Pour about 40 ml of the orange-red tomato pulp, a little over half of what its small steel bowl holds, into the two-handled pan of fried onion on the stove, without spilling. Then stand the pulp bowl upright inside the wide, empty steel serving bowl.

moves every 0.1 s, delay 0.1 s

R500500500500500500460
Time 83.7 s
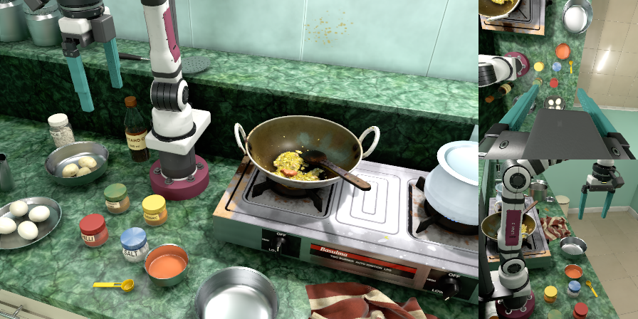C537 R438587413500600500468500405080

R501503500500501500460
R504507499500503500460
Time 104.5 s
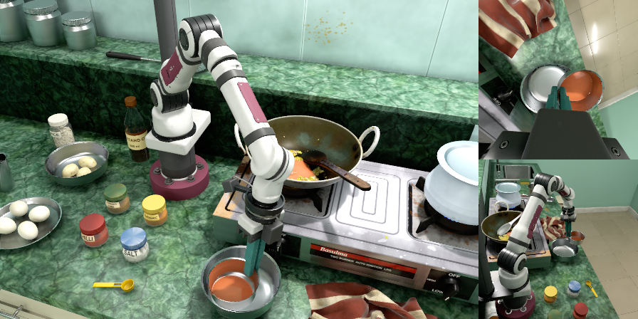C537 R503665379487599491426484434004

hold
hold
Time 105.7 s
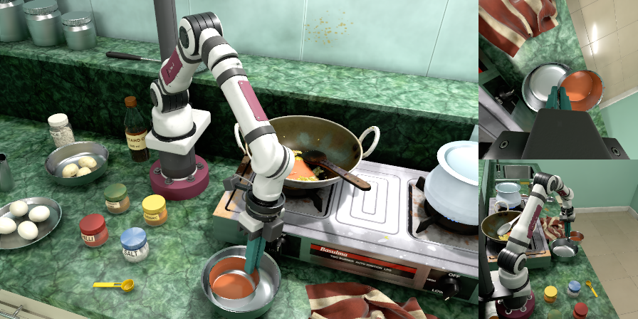C537 R504665382487599491426484434004

R503517529
R503527524
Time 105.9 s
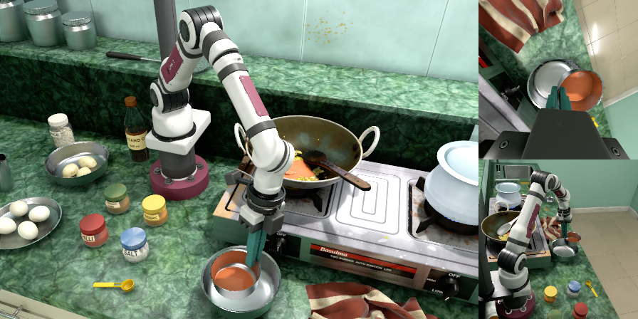C537 R504667388487599490426484435004

R502535514
R501536506
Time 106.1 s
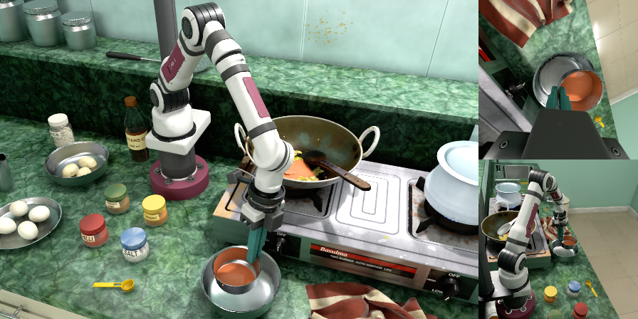C537 R505673393487599491426484434004

R501530501
R500522500
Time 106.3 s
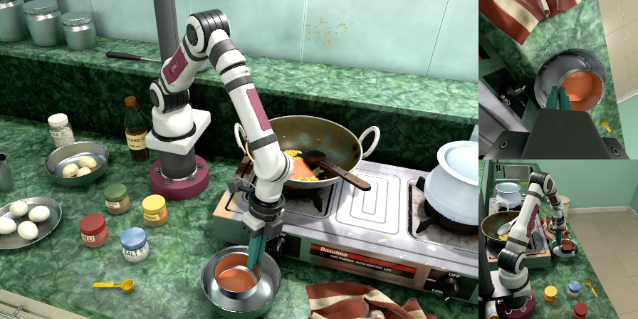C537 R505681394487599491426484434004

R500515500
R500509500
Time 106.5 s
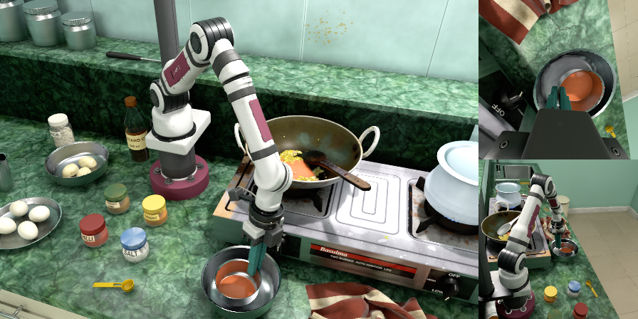C537 R505685394487599491426484434004

R500504500
hold
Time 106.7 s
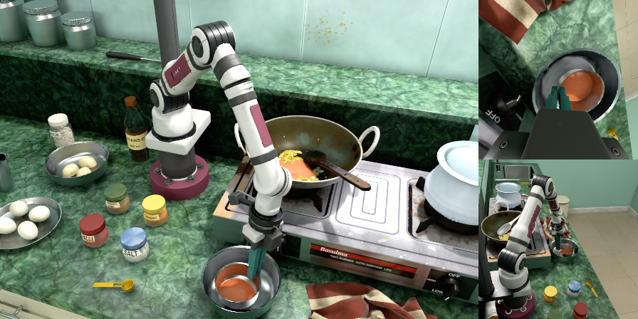C537 R505686394487599491426484435004

hold
hold
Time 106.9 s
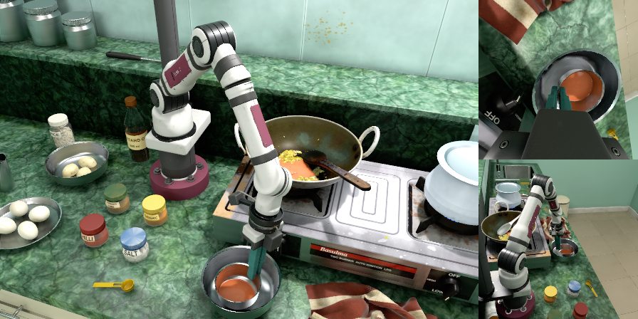C537 R505686394487599490426484435004

hold
R500502500500500500512
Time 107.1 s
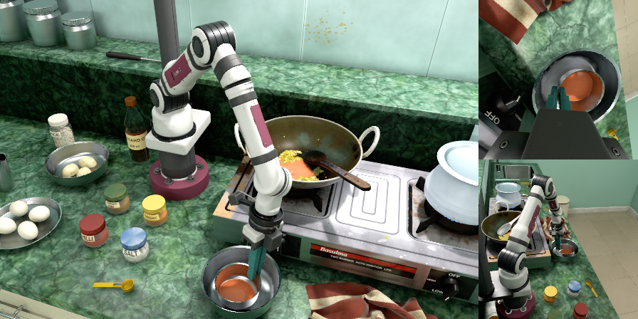C537 R505686394487599490426484435004

hold
hold
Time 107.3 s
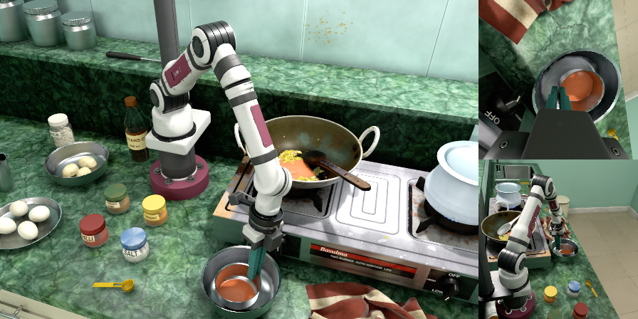C537 R505687394487599490426483435005

hold
R500499500
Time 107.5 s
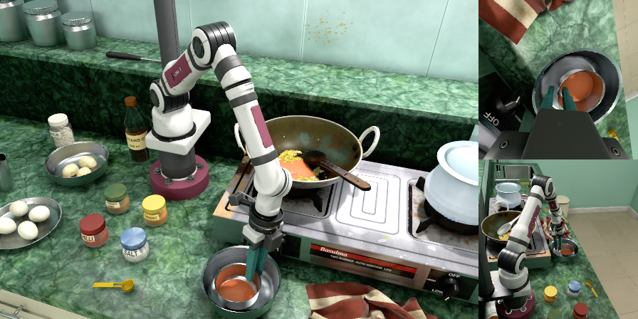C537 R505687394487599490426483435016

R500496501
R501491501
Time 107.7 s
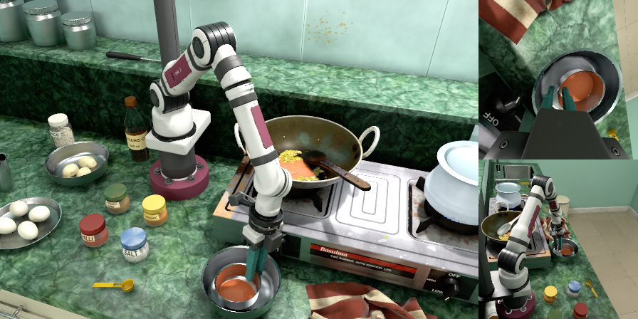C537 R505687394487599490426484435016

R502481502
R504469502500500500529
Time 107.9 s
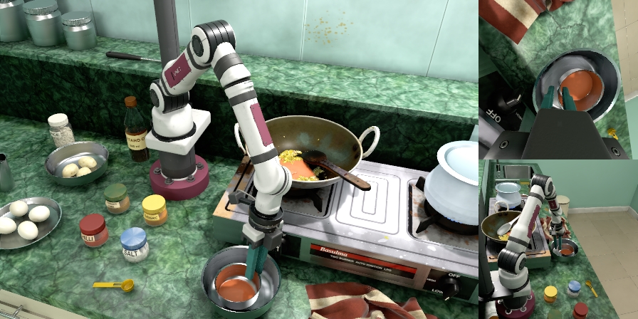C537 R505684394487599490426484435016

R503459502
R502452501501500500500
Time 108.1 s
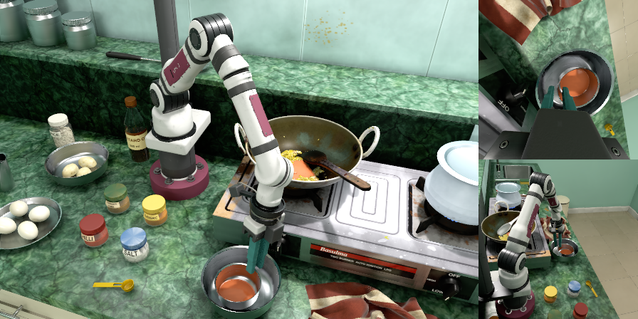C537 R506677394487599490426484435023

R500452500
R500457500
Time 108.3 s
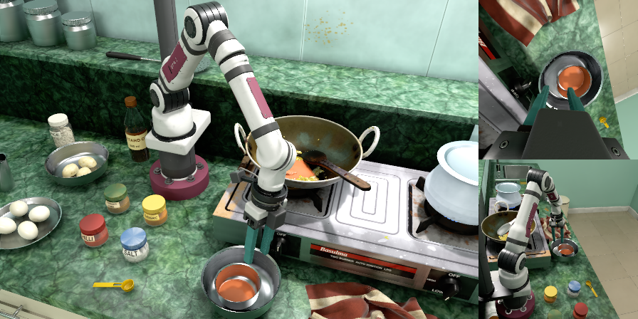C537 R507667395487599490426484434045

R499468500
R499479500
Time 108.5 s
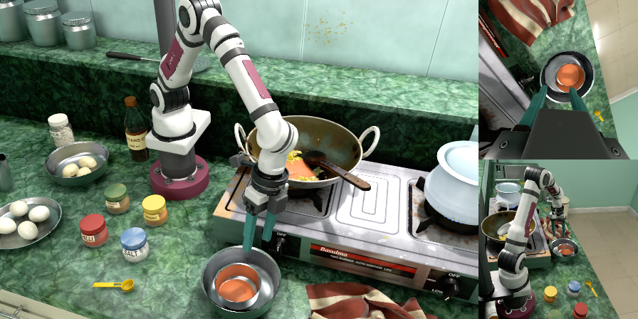C537 R507658395487599491426484434045

R499490500
R500496500500500500500
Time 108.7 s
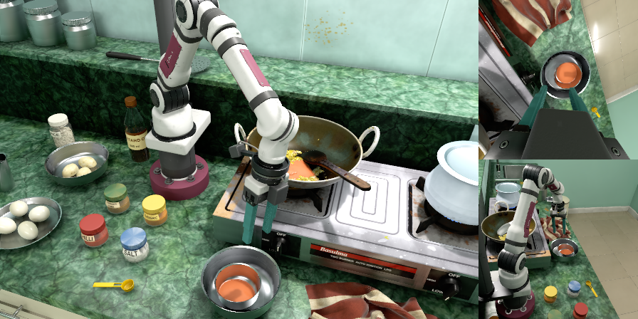C537 R506655395487599491426484434045

hold
hold
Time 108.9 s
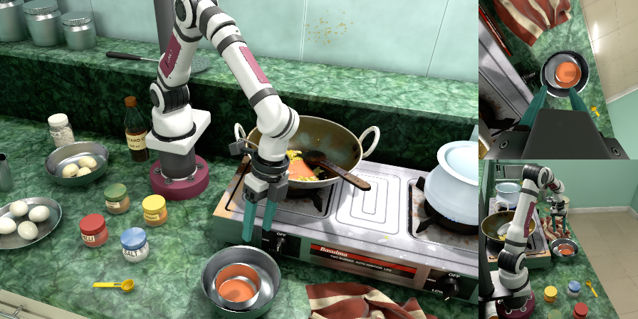C537 R506654395487599491426484434045

hold
hold
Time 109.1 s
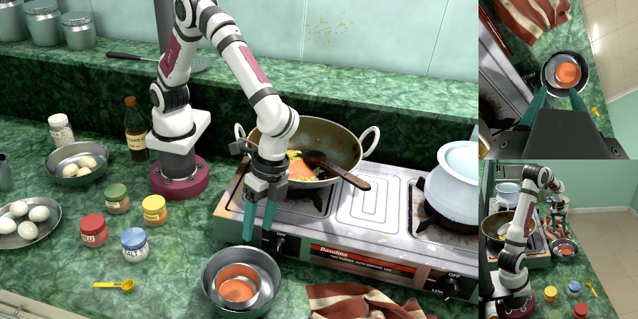C537 R506654395487599491426484434045

hold
hold
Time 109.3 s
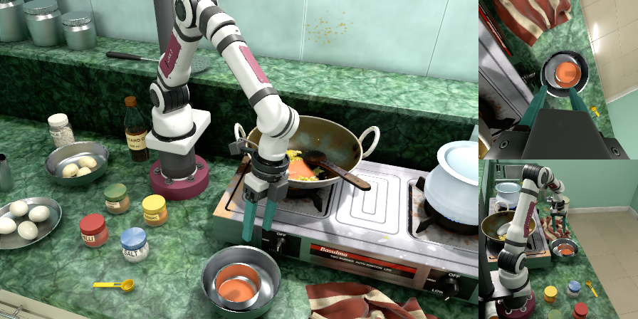C537 R506654395487599491426484434045

hold
hold
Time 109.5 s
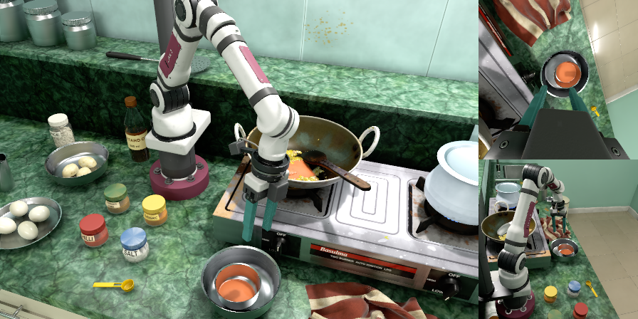C537 R506654395487599491426484434045

hold
hold
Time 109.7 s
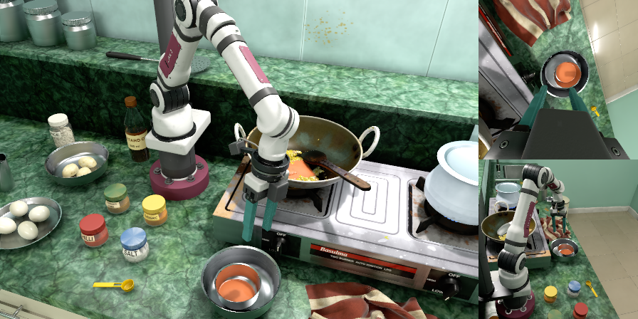C537 R506654395487599491426484434045

hold
hold
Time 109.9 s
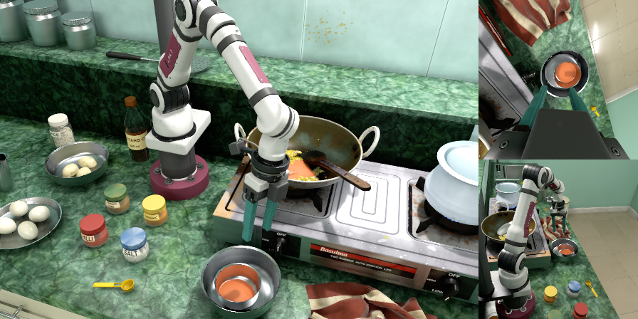C537 R506654395487599491426484434045

hold
hold
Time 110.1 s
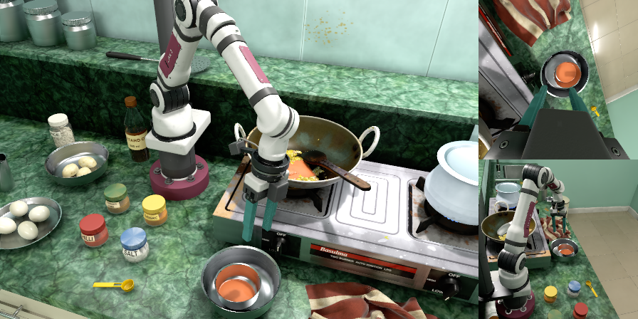C537 R506654395487599491426484434045

hold
hold
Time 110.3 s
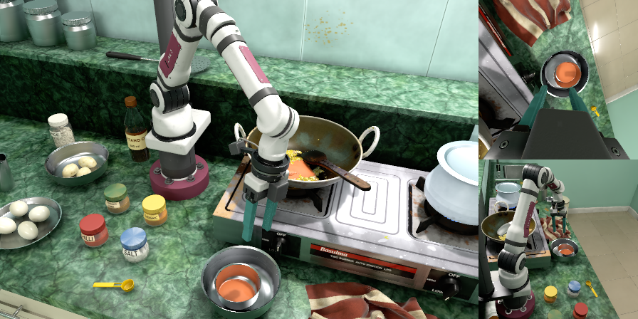C537 R506654395487599491426484434045

hold
hold
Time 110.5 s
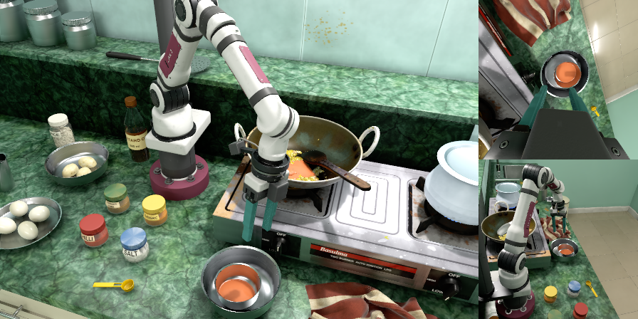C537 R506654395487599491426484434045

hold
hold
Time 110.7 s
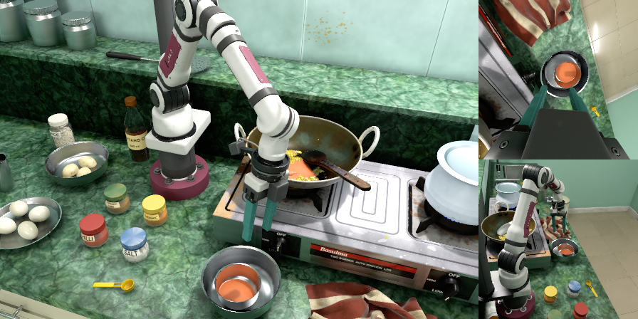C537 R506654395487599491426484434045

hold
hold
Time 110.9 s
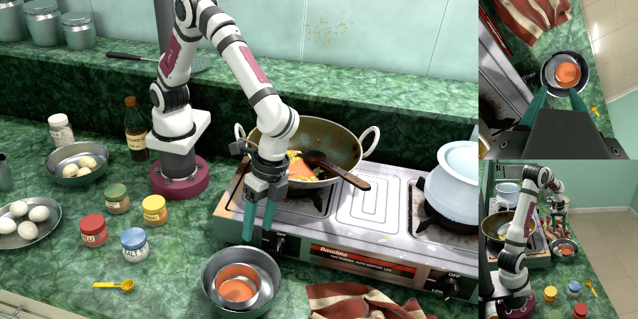C537 R506654395487599491426484434045

hold
hold
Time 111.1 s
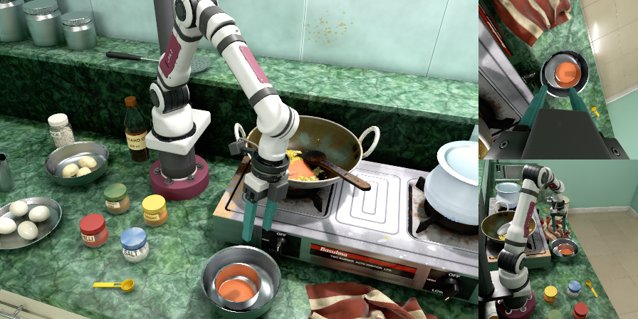C537 R506654395487599491426484434045

hold
hold
